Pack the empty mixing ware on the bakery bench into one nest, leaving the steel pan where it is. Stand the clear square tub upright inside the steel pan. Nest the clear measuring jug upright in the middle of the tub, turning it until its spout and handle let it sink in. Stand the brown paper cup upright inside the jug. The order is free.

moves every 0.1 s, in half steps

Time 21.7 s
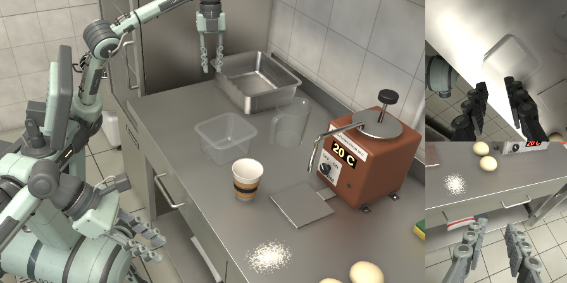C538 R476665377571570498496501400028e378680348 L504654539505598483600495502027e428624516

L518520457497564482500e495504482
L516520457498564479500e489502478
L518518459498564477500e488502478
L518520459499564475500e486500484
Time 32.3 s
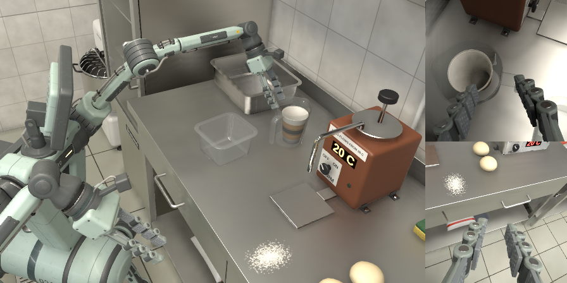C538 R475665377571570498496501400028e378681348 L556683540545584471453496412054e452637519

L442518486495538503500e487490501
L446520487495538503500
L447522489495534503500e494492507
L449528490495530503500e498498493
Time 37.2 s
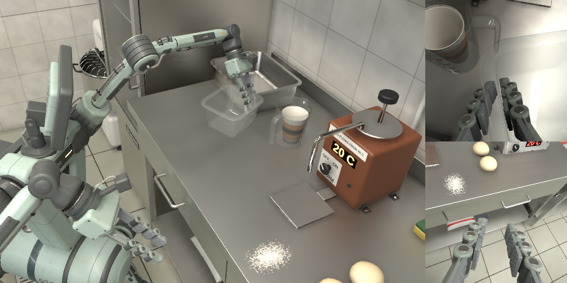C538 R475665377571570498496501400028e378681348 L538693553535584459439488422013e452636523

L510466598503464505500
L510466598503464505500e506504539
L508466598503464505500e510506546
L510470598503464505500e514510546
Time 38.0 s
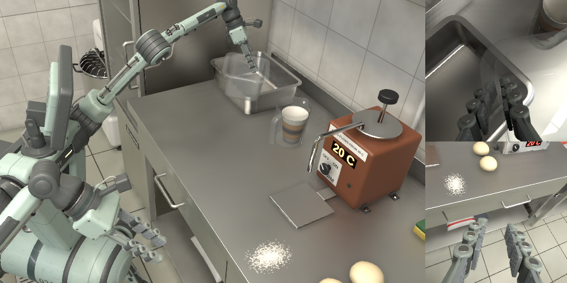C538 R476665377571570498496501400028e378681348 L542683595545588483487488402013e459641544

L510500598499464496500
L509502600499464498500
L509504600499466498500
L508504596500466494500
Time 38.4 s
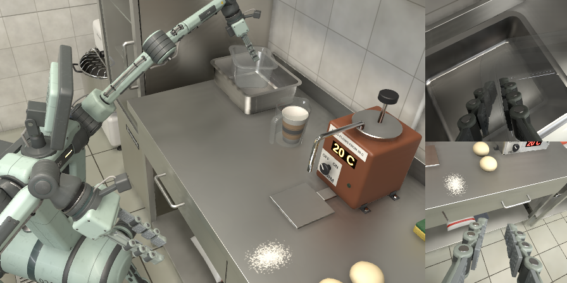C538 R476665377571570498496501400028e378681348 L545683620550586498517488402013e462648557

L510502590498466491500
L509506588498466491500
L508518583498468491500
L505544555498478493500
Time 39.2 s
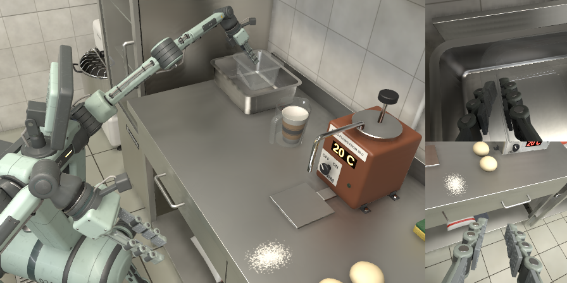C538 R476665377571570498496501400028e378681348 L547702644555583513544485411013e466658565

L499550498
L497536497
L499526498499500498526
L499512498
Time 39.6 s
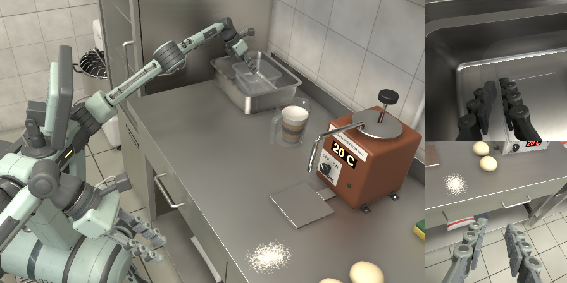C538 R476665377571570498496501400028e378681348 L547711644555583513544485411013e468659563

Le495496505
L499504502
hold
hold
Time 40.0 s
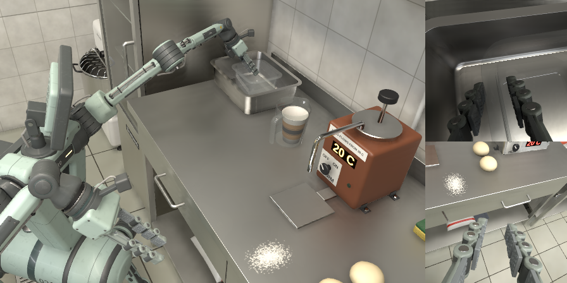C538 R475665377571570498496501400028e378681348 L547712644556582513544484411039e467659564

hold
hold
hold
hold
L494478498
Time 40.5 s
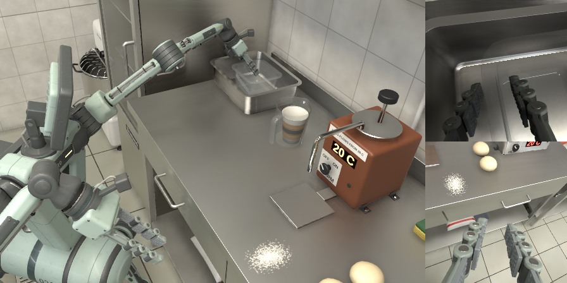C538 R476665377571570498496501400028e378681348 L547712644556582512544484411041e467659564

L488454497
L483432493
L483426487500498500504
L492432462501496502500
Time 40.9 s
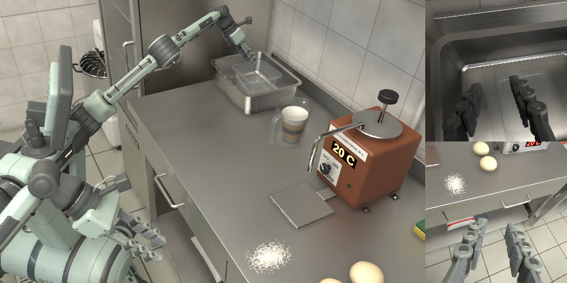C538 R475665377571570498496501400028e378681348 L544697641556582513545484412041e464653562

L506444433503494503500
L517456411504492501500
L519466403503490503500
L519474402501490502500
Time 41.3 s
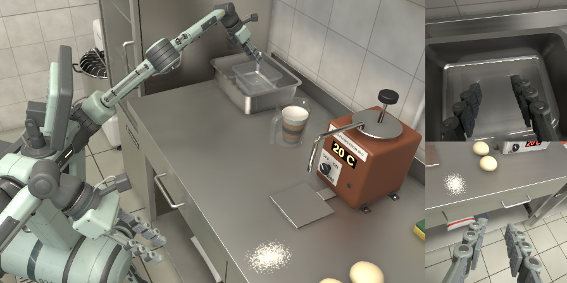C538 R475665377571570498496501400028e378681348 L547688621553582519550487415045e465648544

L522480398501490502500
L523482396503492503500
L523484396503492503500
L522486398502492501500e493508421
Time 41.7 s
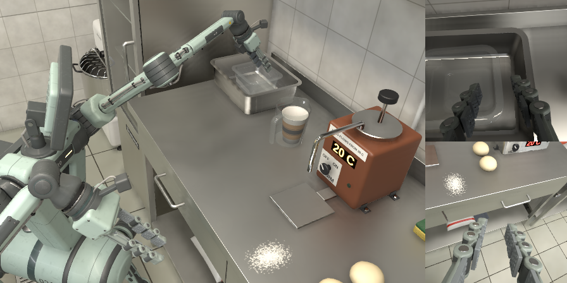C538 R475665377571570498496501400028e378681348 L552684598551582525556490418045e466649523

L521488396502492501500e492510425
L521490396501492502500
L523494396501492502500
L522498400503492503500
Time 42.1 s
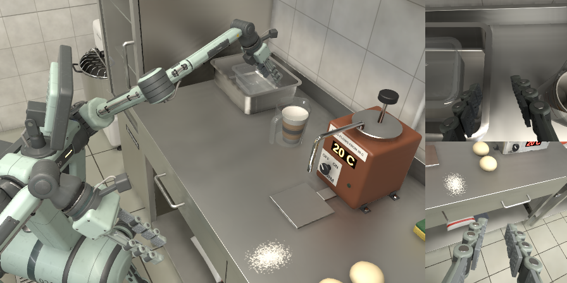C538 R475665377571570498496501400028e378681348 L556682578549582529561491421045e464653506

L520502406504492501500
L517506416502494501500
L516508430500496500500
L512506443500498500500
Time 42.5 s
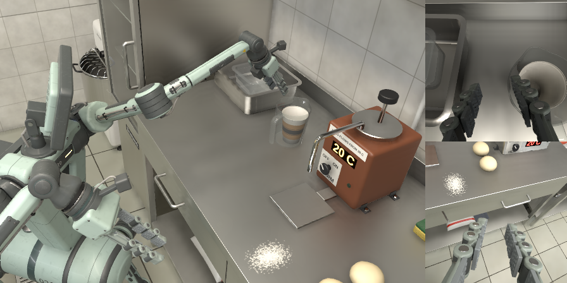C538 R475665377571570498496501400028e378681348 L560683557547582533565494425045e463659496

L508506457500498500500
L505504476
hold
hold
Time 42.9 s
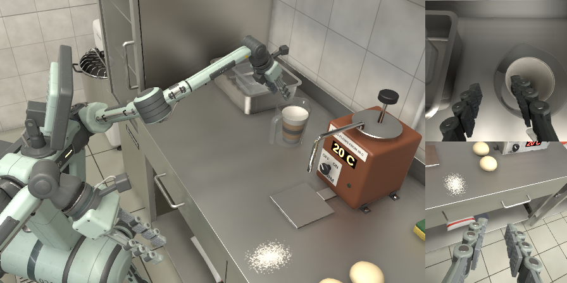C538 R475665377571570498496501400028e378681348 L561684553546582534566494425045e462661493

hold
L505518504
L508536508
L510542509
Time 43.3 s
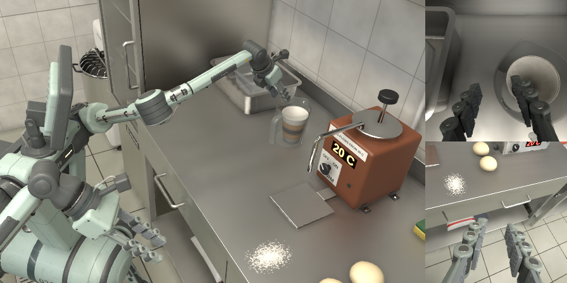C538 R476665377571570498496501400028e378681348 L562689554546582534566494425045e463662493

L509532507
L503518503
hold
hold
L500500500500500500460
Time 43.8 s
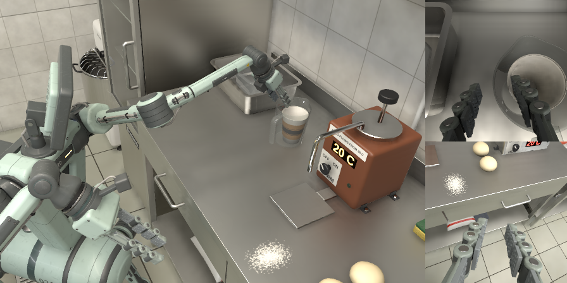C538 R475665377571570498496501400028e378681348 L563692555546582534566494425045e464664492

L500500500500500500460
L500500500500500500460
hold
L500500500500500500460
L500500500500500500466
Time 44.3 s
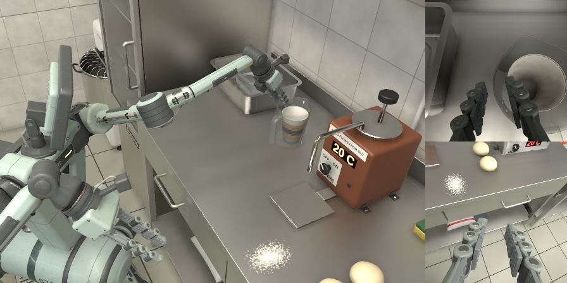C538 R475665377571570498496501400028e378681348 L563692555546582534566494425021e464664492

hold
hold
L500496500
L500484500
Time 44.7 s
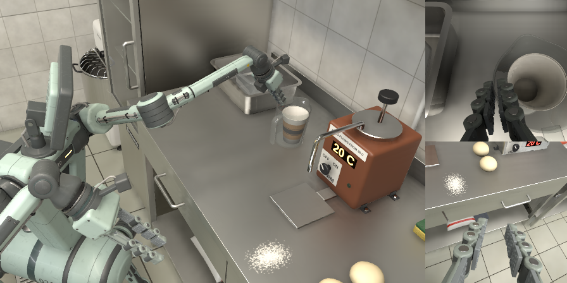C538 R476665377571570498496501400028e378681348 L563692555546582534566494425005e464664492

L499470502
L498460501e496478515
L498460499
L501462498
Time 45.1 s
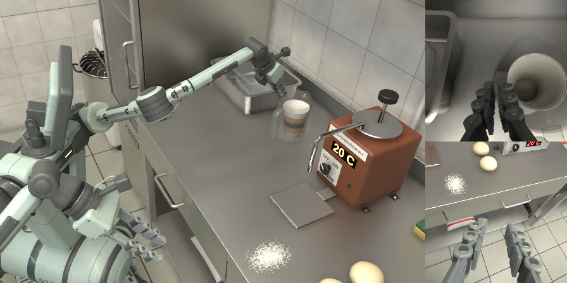C538 R475665377571570498496501400028e378681348 L563685555546582534566494425005e464660495

L500470500
L500484500
hold
hold
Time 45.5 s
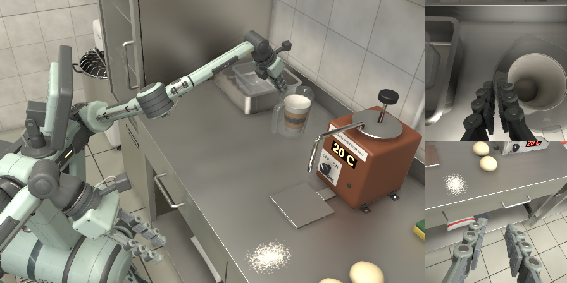C538 R475665377571570498496501400028e378681348 L563681555546582534566494425005e464659497

L496486513500502500500
L491472531500504500500
L489460547499504498500
L486454556499506498500
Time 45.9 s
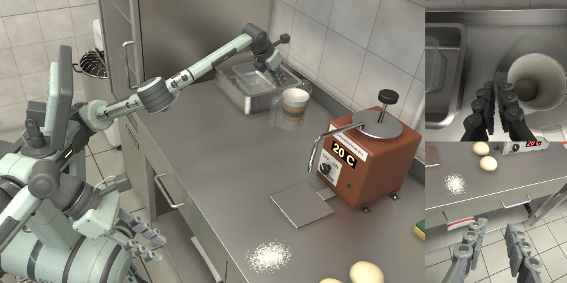C538 R475665377571570498496501400028e378681348 L561676561547582533564494424005e464656501

L484446566501506498500
L481442574501506498500
L479448581498506499500
L478460587498508499500
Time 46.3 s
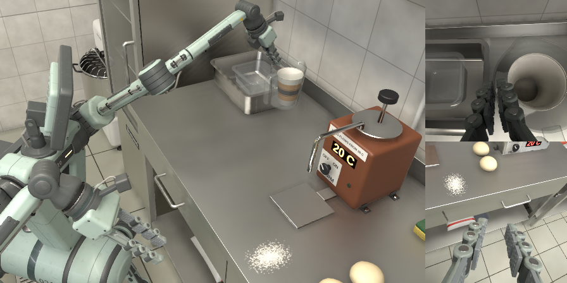C538 R475665377571570498496501400028e378681348 L557664577548582530560494420005e464649515

L478476592501508498500
L478488594501508498500
L477496595501508498500
L475500597501508498500
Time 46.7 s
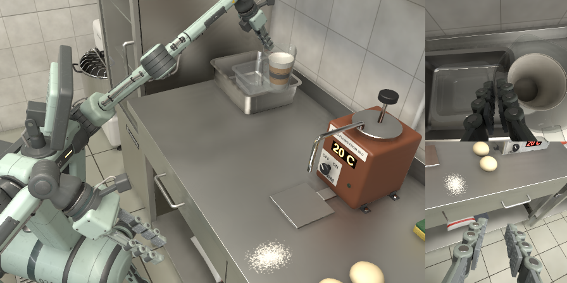C538 R476665377571570498496501400028e378681348 L552661598551582527555493417005e463645530

L475500595501510498500
L478502594500508500500
L478504594500508500500
L477504589501508498500
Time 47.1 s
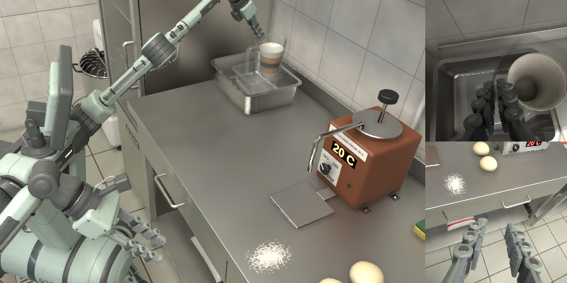C538 R476665377571570498496501400028e378681348 L547662619552582523549494413005e462645548

L480502579499508498500
L483502568501506498500
L487504554501504498500
L490502537
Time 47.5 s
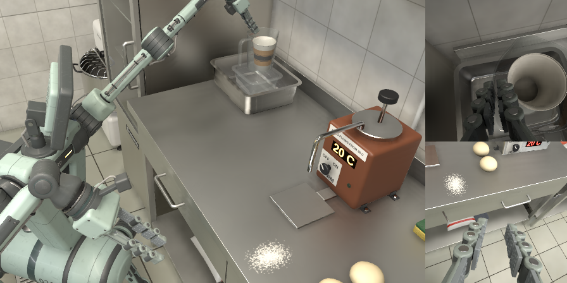C538 R476665377571570498496501400028e378681348 L543663635554582521544493411005e459648565

L495500519
hold
hold
hold
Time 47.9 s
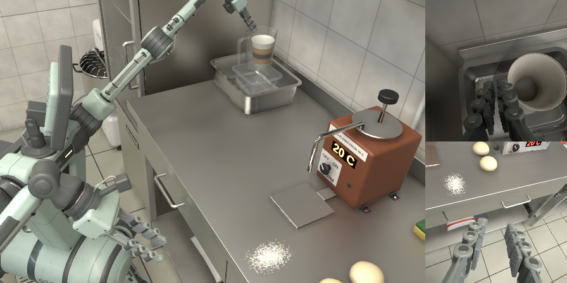C538 R476665377571570498496501400028e378681348 L543663637554582521544493411005e458649568

L498510485501498502500
L495524474503496503500
L496544476e511480432
L496564491e510492455
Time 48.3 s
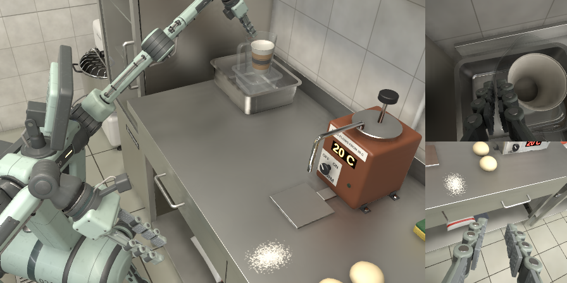C538 R476665377571570498496501400028e378681348 L542668634553582523546496411005e460646556

L498574501e512502470
L500572500e513506477
L499560498e511506482
L499548498e508504488
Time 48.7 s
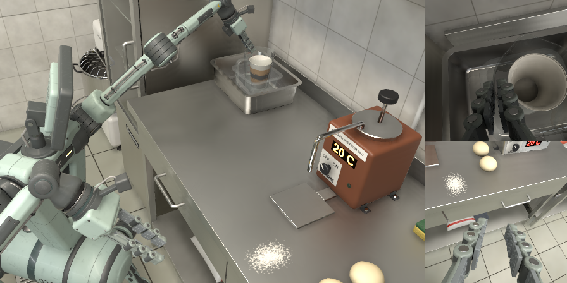C538 R476665377571570498496501400028e378681348 L542684634553582523546495411005e463647550

L498536499e506504493
L500528500499500502524e505504497
L500514500
hold
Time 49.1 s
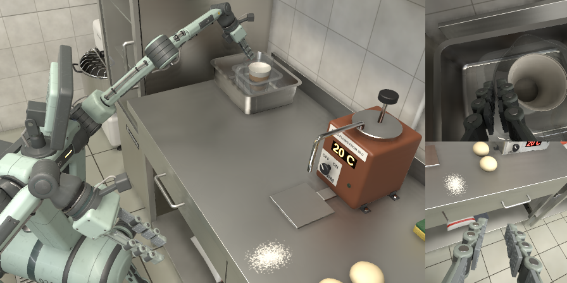C538 R476665377571570498496501400028e378681348 L542690634552582523546496411005e464647548

hold
hold
hold
hold
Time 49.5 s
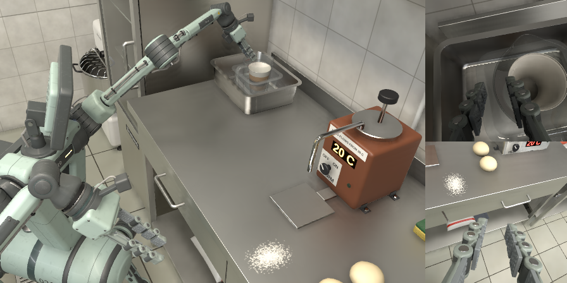C538 R475665377571570498496501400028e378681348 L542690634552582523546496411030e464647548

hold
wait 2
L495480496
L489458495500500500540
L482442491500500500540
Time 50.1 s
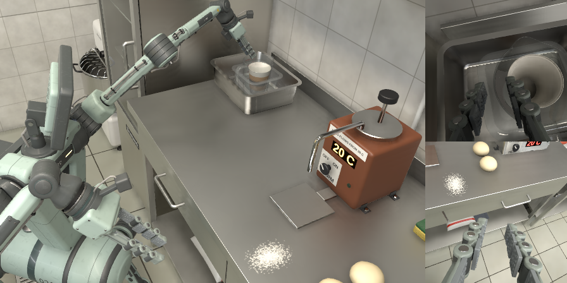C538 R476665377571570498496501400028e378681348 L541686633552582523546496411030e463646548

L472438482500500500540
L455440469500500500540
L439448458500500500540
L439458458500500500540
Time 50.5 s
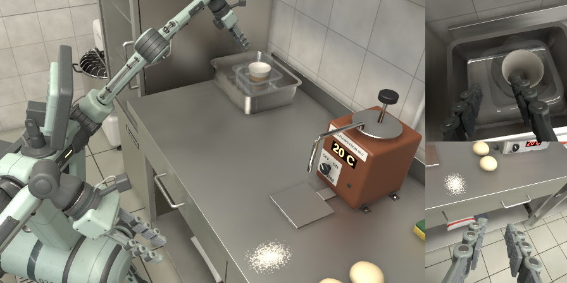C538 R476665377571570498496501400028e378681348 L533674628552582523546496411043e456639541

L446468462499500502540
L458476472499500502540
L469484479499500502540
L482492489499500502540
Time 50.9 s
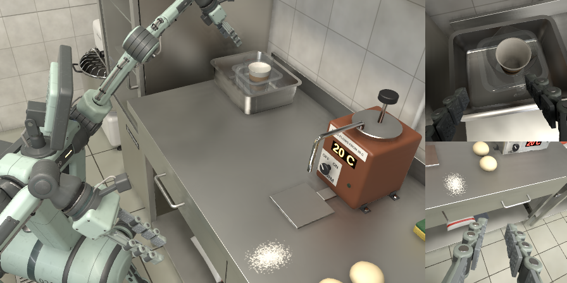C538 R475665377571570498496501400028e378681348 L521667620552582523546496411088e451634532

hold
hold
hold
hold
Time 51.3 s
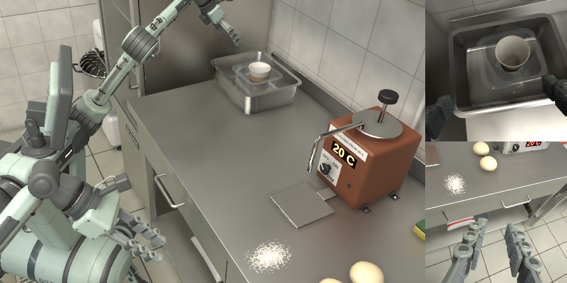C538 R475665377571570498496501400028e378681348 L521667620552582523546496411116e450634531

hold
hold
hold
hold
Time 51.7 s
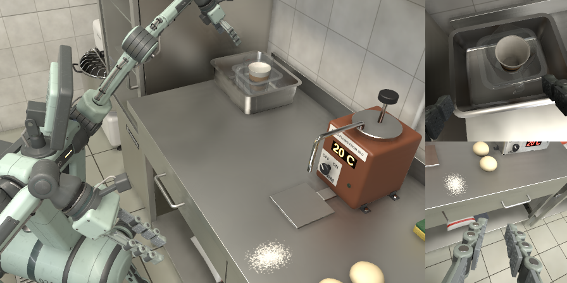C538 R475665377571570498496501400028e378681348 L521667620552582523546496411116e450634532

hold
hold
hold
hold
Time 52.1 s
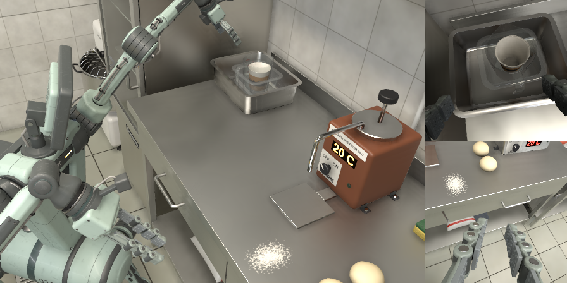C538 R475665377571570498496501400028e378681348 L521667620552582523546496411116e450634532

done
